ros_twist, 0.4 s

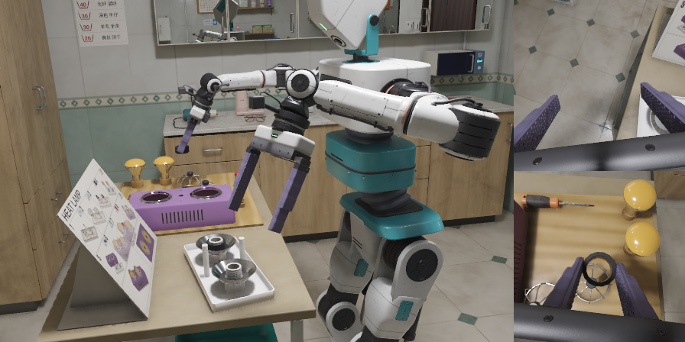R 519 -516 180, 45 -12 -88, -24 -97 0, 50. L 490 403 269, 47 17 -87, 34 -94 0, 128. Base. Camera 698 1231 625, -24 -92 -30, -96 27 -4

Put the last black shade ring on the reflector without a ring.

right_twist: {linear: {x: 0.002, y: 0.003, z: 0.001}, angular: {x: 0.00, y: 0.00, z: 0.00}}
right_gripper: {position: 0.040}
left_twist: {linear: {x: -0.002, y: 0.003, z: 0.001}, angular: {x: 0.00, y: 0.00, z: 0.00}}
left_gripper: {position: 0.128}
cmd_vel: {linear: {x: 0.000, y: 0.000}, angular: {z: 0.279}}
